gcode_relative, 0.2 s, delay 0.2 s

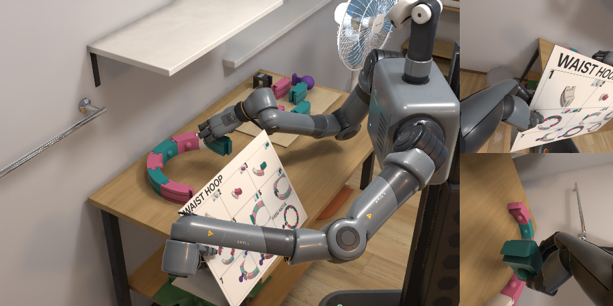R 586 -239 137, 41 -59 -70, 82 57 0, 32, tips 16 21 123, 26 69 125, 6 70 125, -14 63 121. L 581 301 148, -67 -55 -50, -74 44 51, 0, tips 17 -39 124, 24 -52 125, 6 -53 124, -13 -54 121. Camera 510 1409 1205, 1 -82 -57, -100 0 -2

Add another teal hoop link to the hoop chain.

T1 G91 G1 X1.5 Y18.0 Z-1.9 A-0.3 B0.1 C7.9 S17.0
